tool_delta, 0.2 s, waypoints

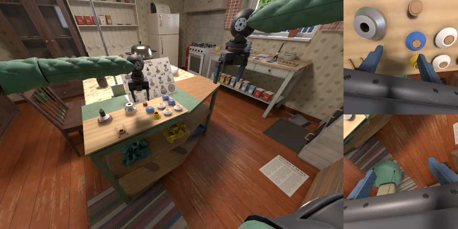R 264 208 535, 0 100 0, 97 0 23, 110. L -188 366 619, -1 100 -1, 97 1 23, 72. Camera 1262, 0 62 79, 100 0 0

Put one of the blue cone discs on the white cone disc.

R500500500 L506537522500500500500
